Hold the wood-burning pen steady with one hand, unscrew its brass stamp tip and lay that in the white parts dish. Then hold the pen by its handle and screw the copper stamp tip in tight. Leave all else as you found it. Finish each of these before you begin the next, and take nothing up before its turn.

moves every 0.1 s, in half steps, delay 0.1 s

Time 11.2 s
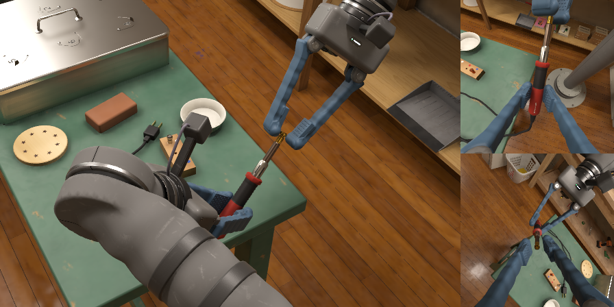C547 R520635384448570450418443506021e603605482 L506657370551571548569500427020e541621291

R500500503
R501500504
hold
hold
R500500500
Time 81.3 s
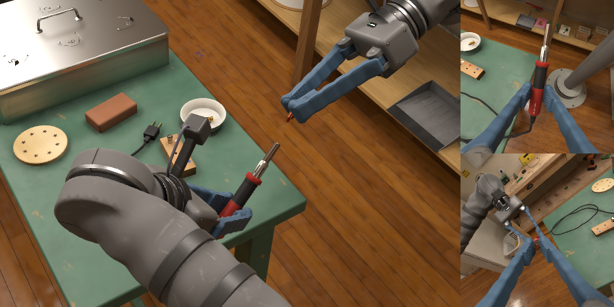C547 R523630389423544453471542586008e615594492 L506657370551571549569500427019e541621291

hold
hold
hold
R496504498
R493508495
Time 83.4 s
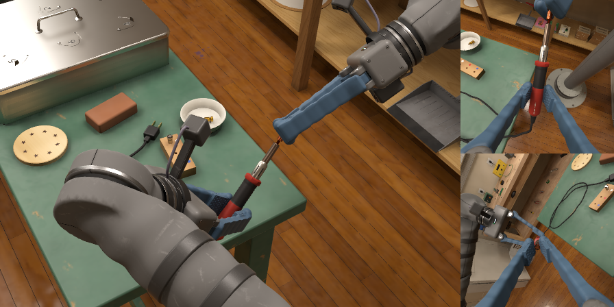C547 R520635385422551465506563578008e606600485 L506657370551571549569500427019e541621291

R501498501
R505494503
R505494503
hold
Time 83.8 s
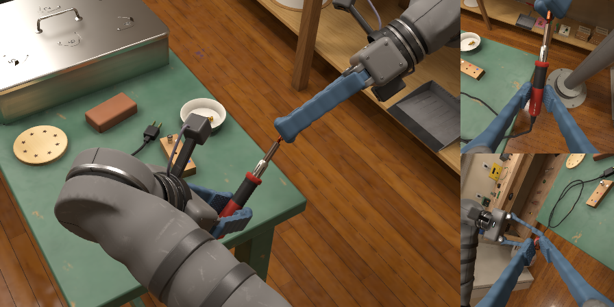C547 R521634386422552466510564576008e605599484 L506657371551571549569500427019e541621291

hold
hold
R500500500
R499502499500500500511
R497502497
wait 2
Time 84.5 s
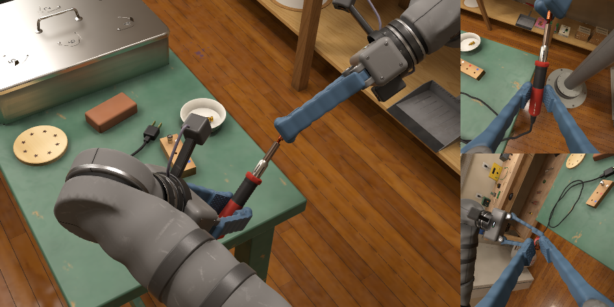C547 R520635386422552466510564576008e605599484 L506657370551571549569500427019e541621291

hold
hold
R500500500503498500500
R500500500515484502500
R500502500534468508500
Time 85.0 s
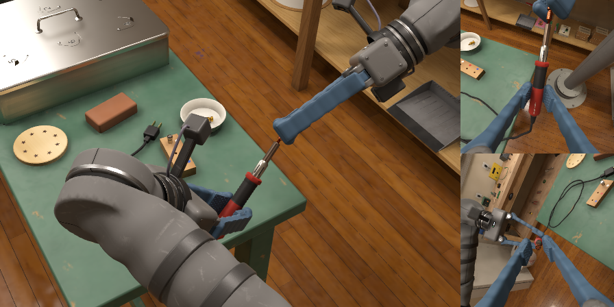C547 R520635385422552466510564576019e605599484 L506657370551571549569500427019e541621291

R500502500550448514500
R500502497563434519500
R500500497567424521500
R500502497567420524500
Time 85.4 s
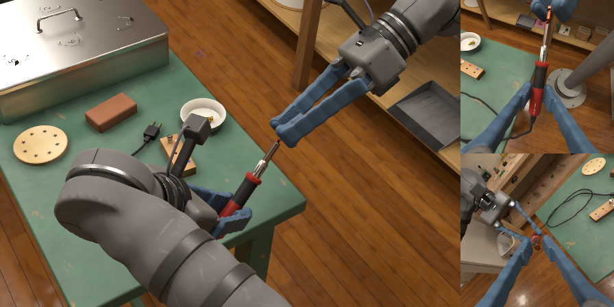C547 R520635385428557460482541590019e607591485 L506657370551571549569500427019e541621291

R500500500562420525500e506440489
R501500499556422528500
R501500499548430524500
R500502497537442521480
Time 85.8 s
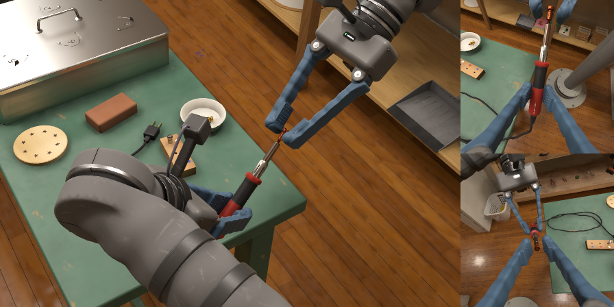C547 R520635385441564452437500577019e608579483 L506657370551571549569500427019e541621291

R500502500523462514500
hold
hold
R501500499
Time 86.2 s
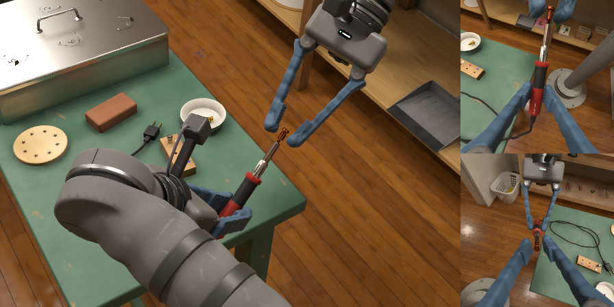C547 R520635385448567448419481556019e607579482 L506657370551571549569500427019e541621291

hold
hold
hold
R500500500475534474500
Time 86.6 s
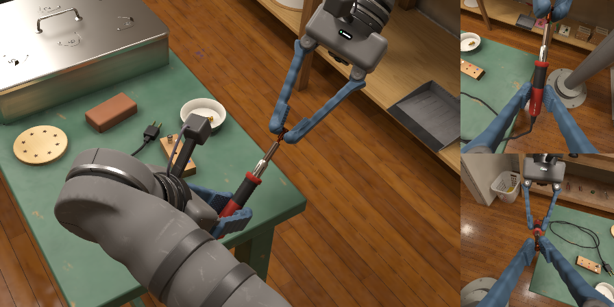C547 R520635385448567448419481556006e607579482 L506657370551571549569500427019e541621291

R500500500449566449500e502480493
R500500500431590431500e502472490
R500500500427596426500e502468490
R500500500427596426500e502468487
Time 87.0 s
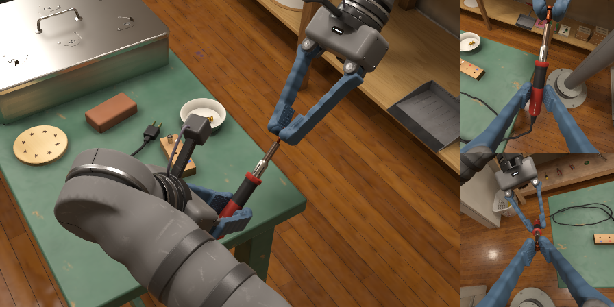C547 R520636385448567448448524582006e607577482 L506657370551571549569500427019e541621291

R500500500427596426500e502468487
R500500500427596426500e502466485
R500500500427596426500e504462483
R501500499427596426500e504460480
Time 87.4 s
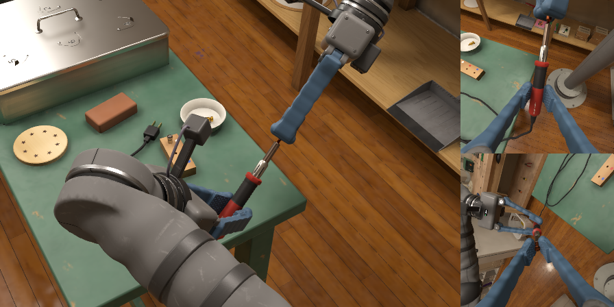C547 R520636385448567448520570569006e608571480 L506657370551571549568500427019e541621291

R501500499425596425500e504458478
R501500499425596425500
R500500500427596426500
R500500500427596426500
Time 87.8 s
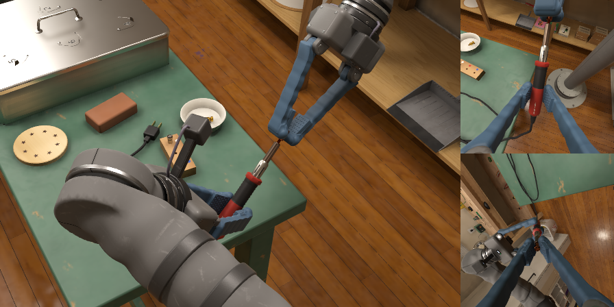C547 R520636385448567448581559495006e609562475 L506657370551571549569500427019e541621291

R500500500427596426500e504442456
R500500500425596425500e504442454
R500500500428596425500e504446454
R500500500428596425500
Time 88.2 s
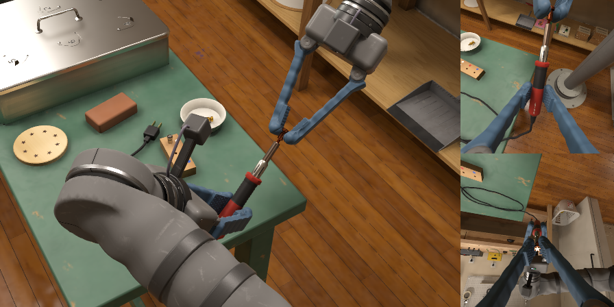C547 R521636384448567447576509436006e610554469 L506657370551571549569500427019e541621291

R499500501427596426500
R499500501427596426500
R499498501427596426500e501490489
R500498500427596426500e500498497
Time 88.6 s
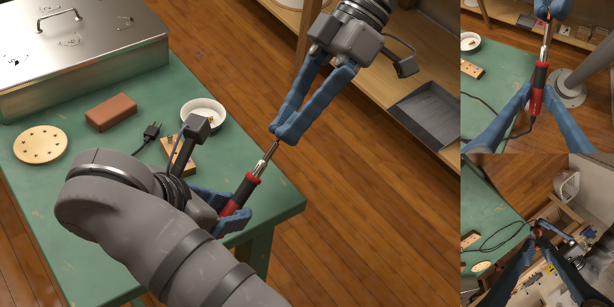C547 R520636384448568448518449416006e610548463 L506657371551571549569500428019e541621291

R500500500427596426500e500502503
R500500500425596427500e501502501
R499500501425596427500e500500500
R499500501427596426500e500500500
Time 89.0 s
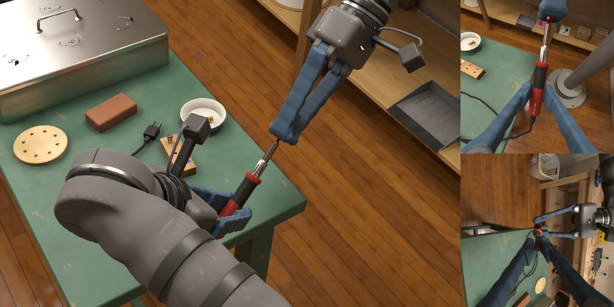C547 R520636384448568448447427458006e610548463 L506657371551571549569500428019e541621291

R499500501427596426500e500498500
R500500500427598426500e501492492
R500500500431592431510e501488486
R500500500452564452508e502488487
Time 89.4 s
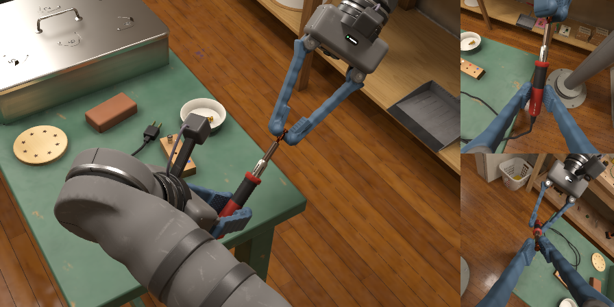C547 R520636384448568448415459532006e610548463 L506657371551571549569500428019e541621291

R500500500476532476500e501492492
Re502496496
hold
hold
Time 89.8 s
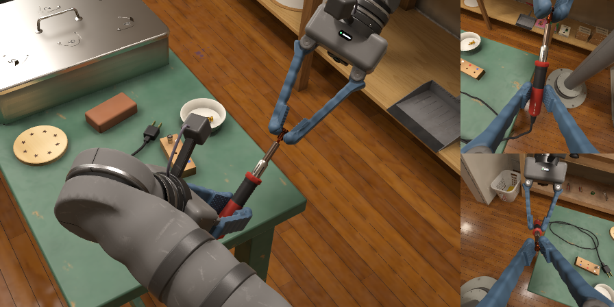C547 R520636384448568448419479554006e610546461 L506657370551571549569500427019e541621291

hold
hold
hold
hold
R500500500525466526500
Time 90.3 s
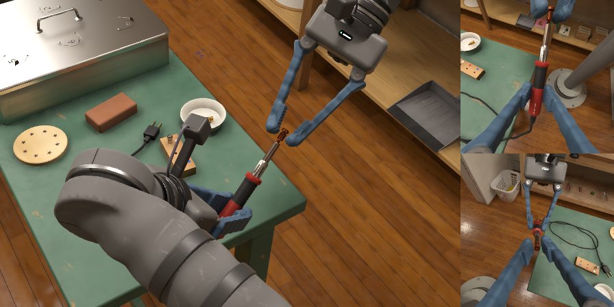C547 R520636384448568448419479554014e610546461 L506657370551571549569500427019e541621291

R500500500552432553500
R500500500569410569500e497518521
R500500500575404573500e498524525
R500500500575404573500e497532532
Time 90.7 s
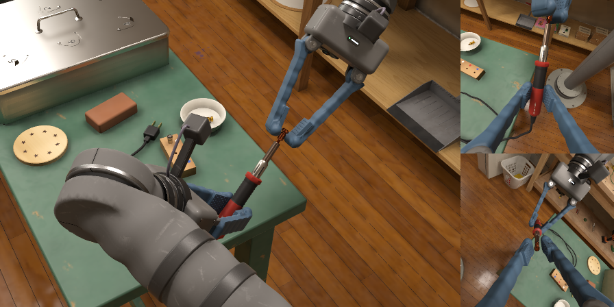C547 R520636384448568448422438498014e610549464 L506657370551571549569500427019e541621291

R499500501573404574500e496542541
R501500501573404574500e496552544
R500500500573404574500e494556545
R500500500573404574500e496558541
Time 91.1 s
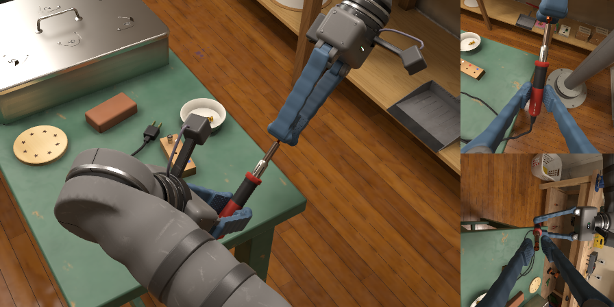C547 R520636384448568448478430432014e609557472 L506657370551571549569500427019e541621291

R499500501573406574500e495554534
R499500501573406574500e495550528
R500500500573404574500e496544525
R500500500575404573500
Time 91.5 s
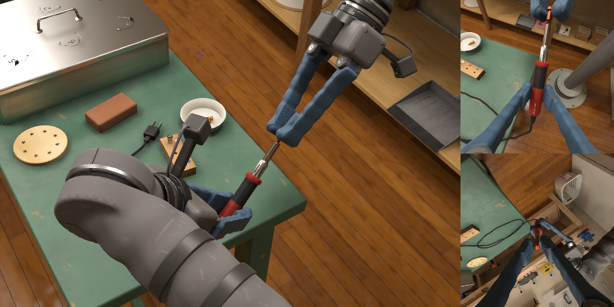C547 R520636384448567448550475417014e608567477 L506657370551571549569500427019e541621291

R500500500575404573500
R500500500575404573500
R500500500573404574500
R500500500573404574500e499528511
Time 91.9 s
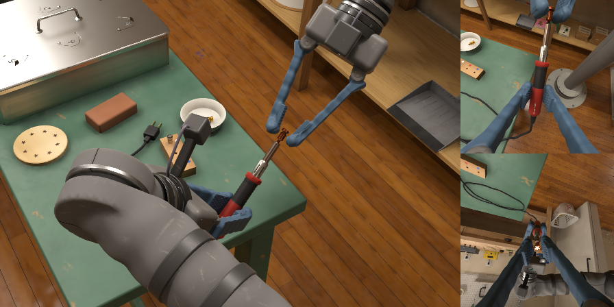C547 R520636384448568448584531455014e608572480 L506657370551571549569500427019e541621291

R500500500573404574500e499522508
R501500499573404574500e498522507
R500500500573404574500e498524507
R500500500573404574500
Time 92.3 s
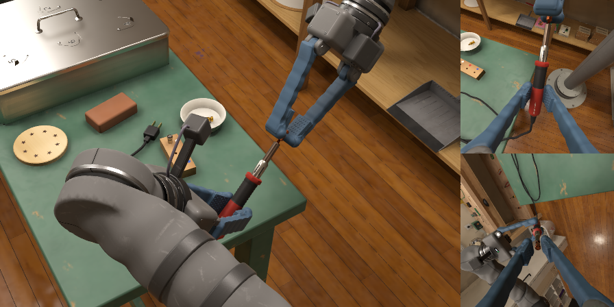C547 R520636384448568448557573537014e607578482 L506657370551571549569500427019e541621291

R499500499575404575500
R500500500575404575500
R500500500575404575500
R500500500573404574500
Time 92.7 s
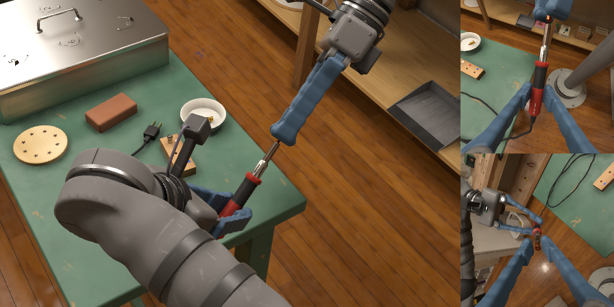C547 R520636384447567448496559581014e607582483 L506657370551571549569500427019e541621291

R500500500569408569485e499514501
R500500500548438548500e499506501
R500500500524470524500
R500500500
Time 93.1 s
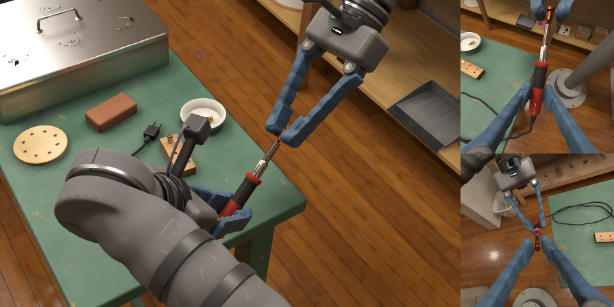C547 R520636384448567448441515579014e607585483 L506657370551571549569500427019e541621291

hold
hold
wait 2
R500500500475532474500
R500500500449566449500
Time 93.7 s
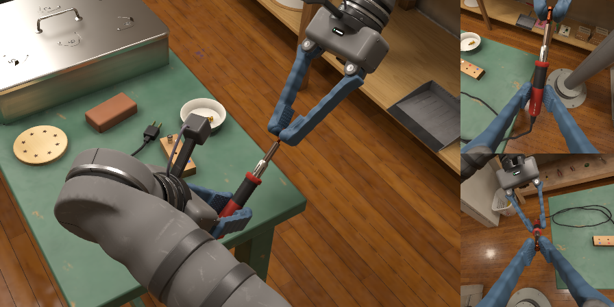C547 R520636384448567448439513578006e607585483 L506657370551571549569500427019e541621291

R500500500431590431500
R500500500427596426500e502476496
R500500500427596426500e503474495
R500498500427596426500e502472493
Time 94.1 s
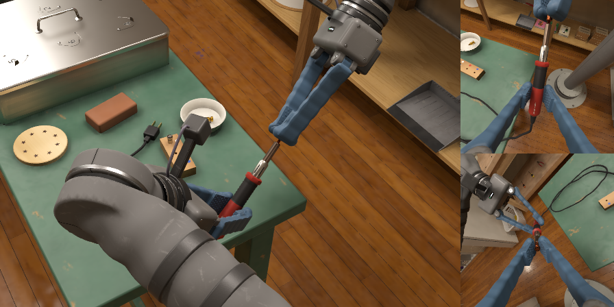C547 R520636384448567448492557582006e607583483 L506657370551571549569500427019e541621291

R500500500427596426500e502474493
R500500500427596426500
R500500500427596426500
R500500500427598426500
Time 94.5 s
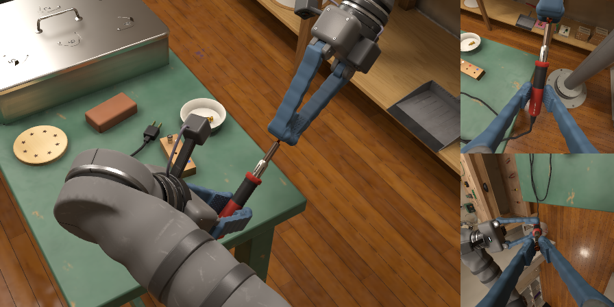C547 R520636384448567448561572532006e607578482 L506657370551571549569500427019e541621291

R500500500425598425500e501470489
R500500500425596425500e502466487
R500498500425596425500e504466486
R500498500427596426500
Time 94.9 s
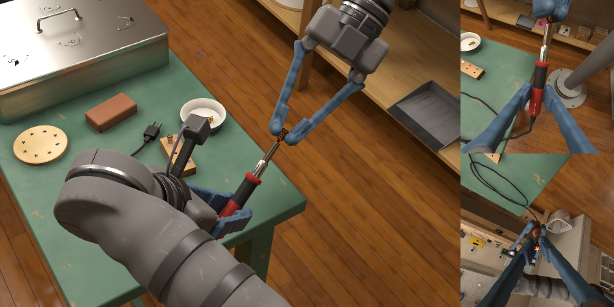C547 R520636384448568448585533458006e608573480 L506657370551571549569500427019e541621291

R500500500427596426500
R500500500427596426500
R500500500427598426500
R500500500427598426500e505448472
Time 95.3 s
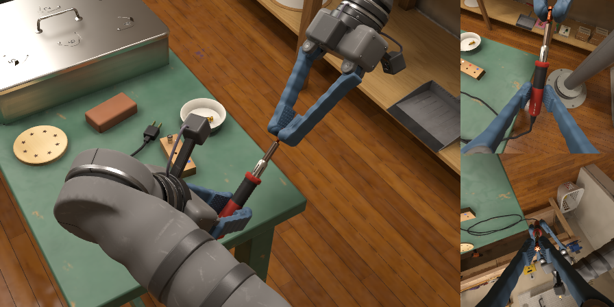C547 R520636384448568448545470416006e608567477 L506657371551571549569500428019e541621291

R500500500427596426500e506444465
R501500501425596427500e507442462
R500500503427596426500e505444458
R499500501427598426500e506446455
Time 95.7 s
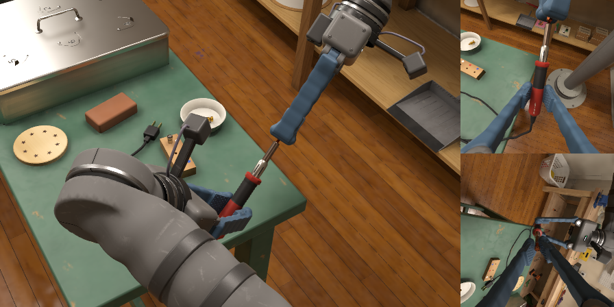C547 R520636384448567447463427443006e609556470 L506657371551571549569500428019e541621291

R499498501427596426500e505454458
R499498501427596426500e504460462
R499500501427596426500e503468468
R500500500427596426500e503474470
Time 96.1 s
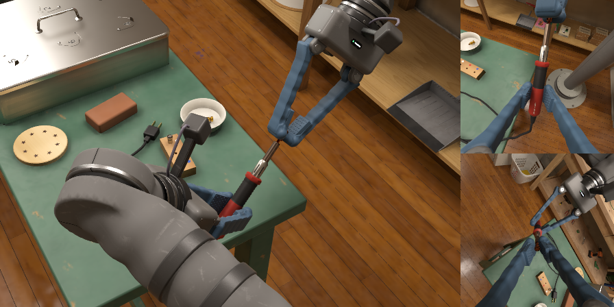C547 R520636384448567447417447514006e610549464 L506657371551571549569500428019e541621291

R500500500427596426500e502478475
R500500500432590429510e503482479
R500500500455562452508e501488486
R500500500477530477500e502494493
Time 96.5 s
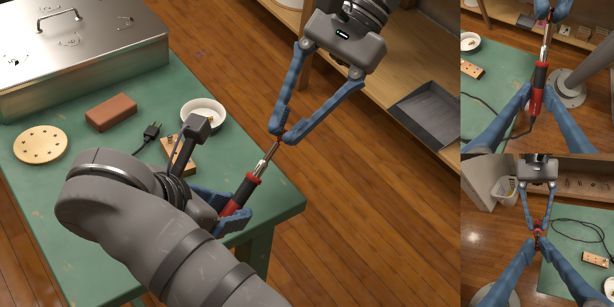C547 R520636384448567447431504573007e610546460 L506657371551571549569500428019e541621291

Re500496497
hold
hold
hold
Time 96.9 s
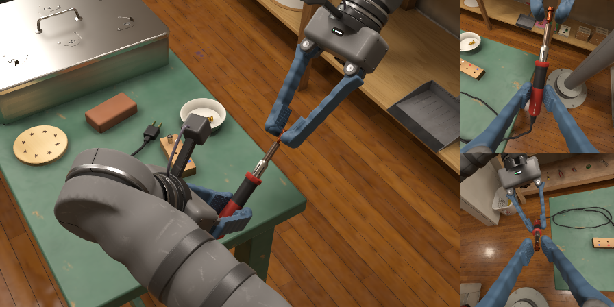C547 R520636384448567447437512577014e610545460 L506657370551571549569500427019e541621291

hold
hold
R500500500527468524500
R500500500553434551500
R500500500569410569500
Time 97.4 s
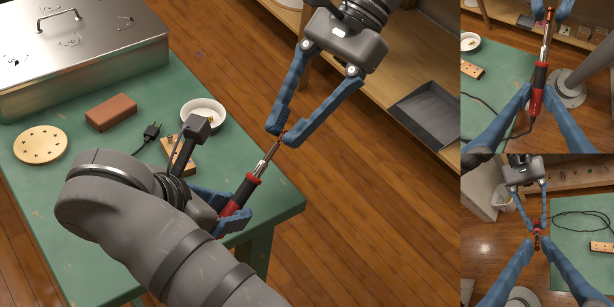C547 R520636384448568448425492565014e610545460 L506657370551571549569500427019e541621291

R500500500572404572500e497524530
R500500500573404574500e498530534
R500500500573404574500e496532535
R500500500573404574500e496538538
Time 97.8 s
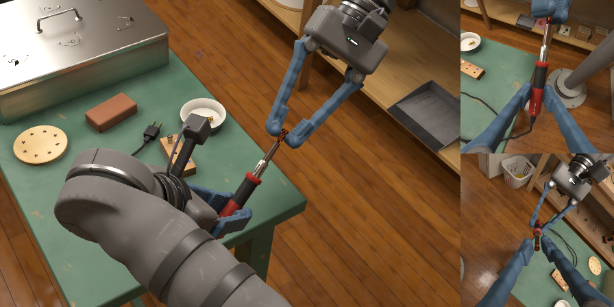C547 R520636384448568448418443507014e610549463 L506657370551571549569500427019e541621291

R500498500573404574500e496548544
R499498501573406574500e496554546
R499500501573406574500e496558544
R500500500573404574500e495556537
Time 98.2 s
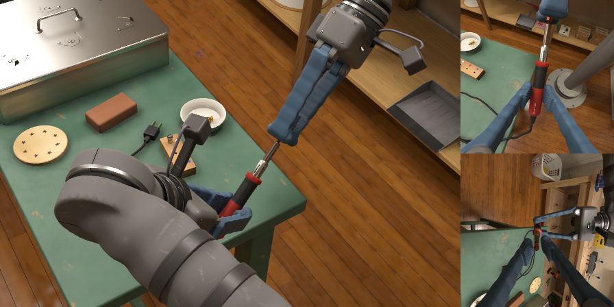C547 R520636384448568448477430432014e609559473 L506657370551571549569500427019e541621291

R500500500573404574500e495552531
R500500500573404574500e497548527
R500502500573404574500e496544522
R500500500575404573500
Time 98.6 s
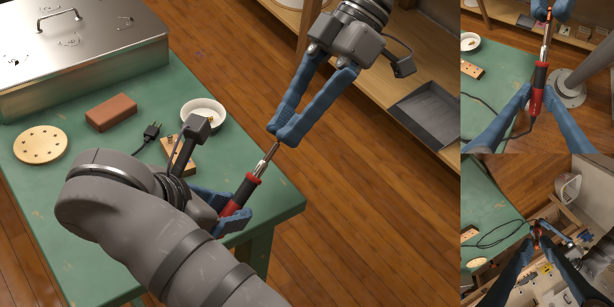C547 R520636384448567448542467415014e608566477 L506657370551571549569500427019e541621291

R500500500575404573500
R500500500573404574500
R500500500573404574500e498530513
R500500500573404574500e498526510
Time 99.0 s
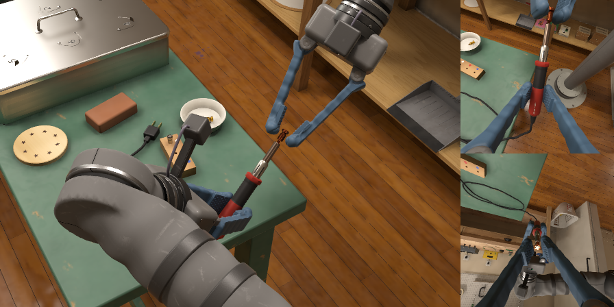C547 R520636384448568448585538464014e607575481 L506657370551571549569500427019e541621291

R500500500573404574500e498522507
R500500500573404574500
R500502500575404575500
R500500500575404575500
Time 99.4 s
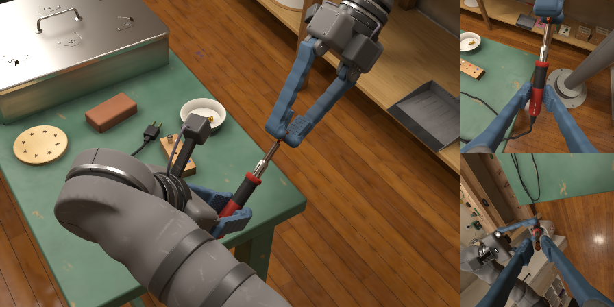C547 R520636384448568448564571528014e607578482 L506657370551571549569500427019e541621291

R500500500575404575500
R499500501573404574500
R500500500573404574500e498516504
R500500500573404574500
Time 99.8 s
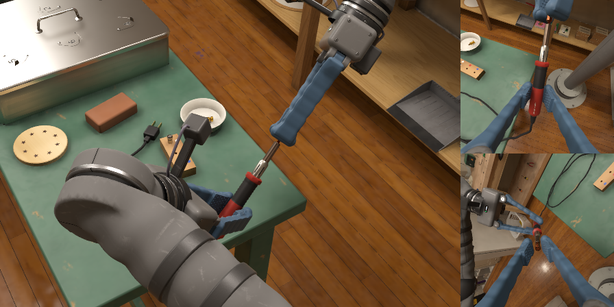C547 R520636384448568448496559581014e607583483 L506657370551571549569500427019e541621291

R500500500569410569485
R500500500548438548500
R500500500524468524500
hold
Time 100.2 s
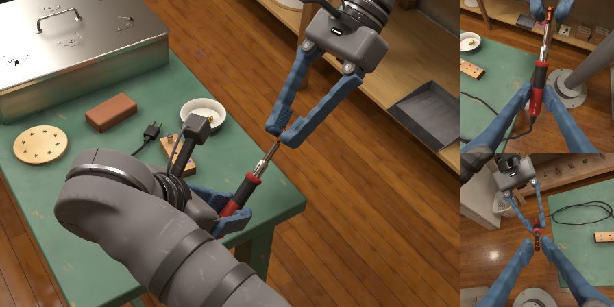C547 R520636384448567448441515579011e606585483 L506657370551571549569500427019e541621291

hold
hold
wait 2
R500500500475534474500
R500500500449568449500
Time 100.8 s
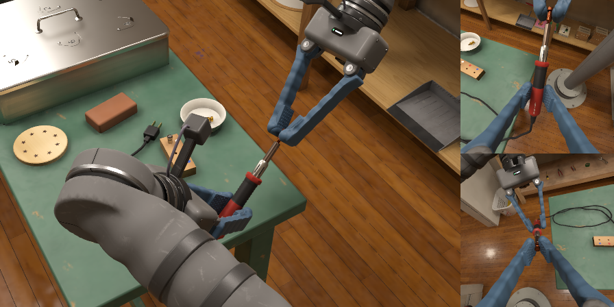C547 R520636384448567448444519580006e606586483 L506657370551571549569500427019e541621291

R500500500431590431500e502478496
R500500500427596426500e502474496
R500500500427596426500e502474493
R500500500427596426500e502476493
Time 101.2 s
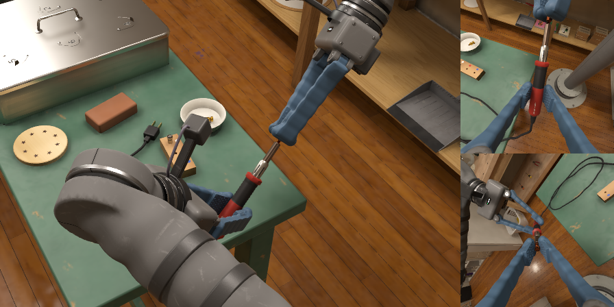C547 R520636384448567448502562578006e607583483 L506657370551571549568500427019e541621291

R500500500427596426500
R500500500427596426500
R500500500427596426500
R500500500427596426500e502472490
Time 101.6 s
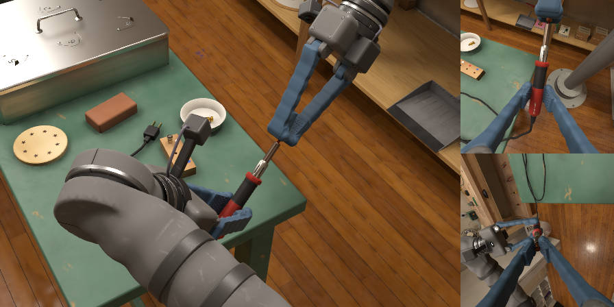C547 R520636384448567448573567514006e607578482 L506657370551571549569500427019e541621291

R500500500425596425500
R501498499425596425500
R500498500425598425500
R500500500427598426500
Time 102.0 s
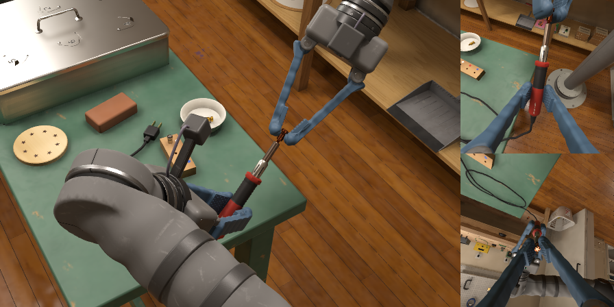C547 R520636384448568448580518443006e607573480 L506657370551570549569500427019e541621291

R500500500427596426500e504462483
R500500500427596426500
R500500500427596426500
R500500500427596426500
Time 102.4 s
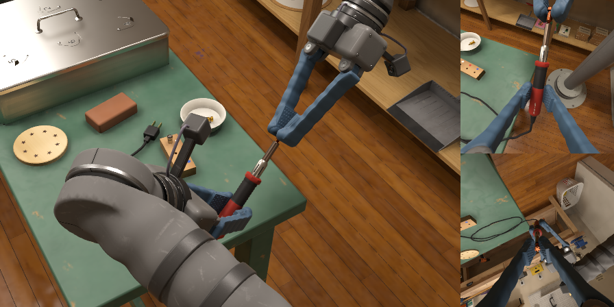C547 R520636384448568448536462415006e608568478 L506657371551571549569500428019e541621291

R499500501427596426500e505452472
R499500501427596426500
R500500500427598426500
R500500500427598426500
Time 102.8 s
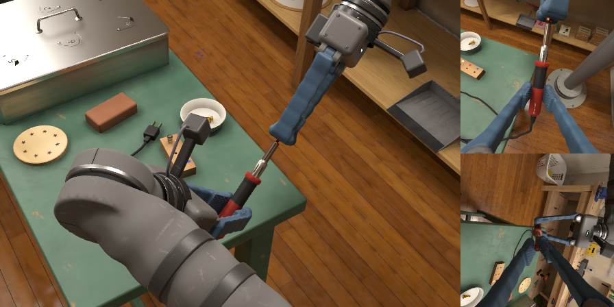C547 R520636384448568448463427443006e608560473 L506657370551571549569500428019e541621291

R501500501427598426500
R499500501427596426500
R499500501427596426500
R499500501427596426500
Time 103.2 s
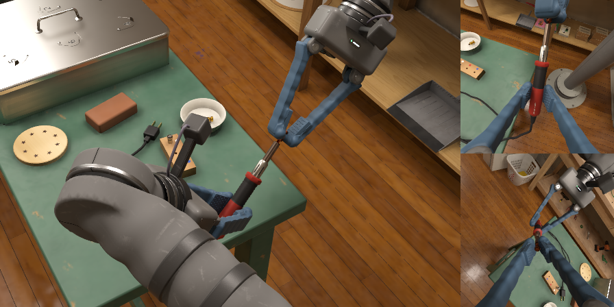C547 R520636384448568448415453523006e609550465 L506657371551571549569500428019e541621291

R500500500427596426500
R500498500432590432510
R500500500453562453509
R500500500477532477500
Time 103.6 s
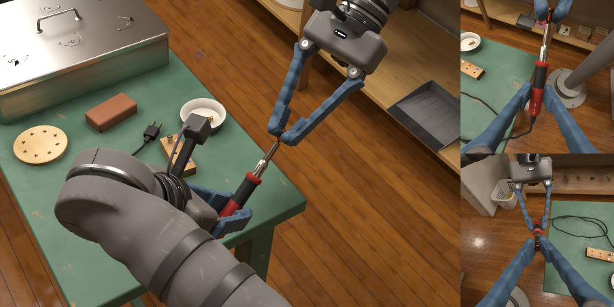C547 R520636384448567447431503572007e610547462 L506657371551571549569500427019e541621291

hold
hold
hold
R500500500527466527500
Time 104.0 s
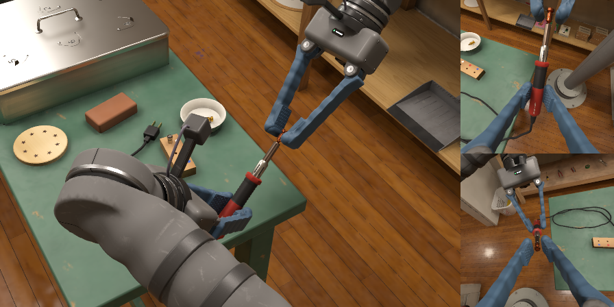C547 R520636384447567448438511578015e610546460 L506657370551571549569500427019e541621291

R500500500553432551500
R500500500571408568500
R500500500574404571500
R500500500573404574500
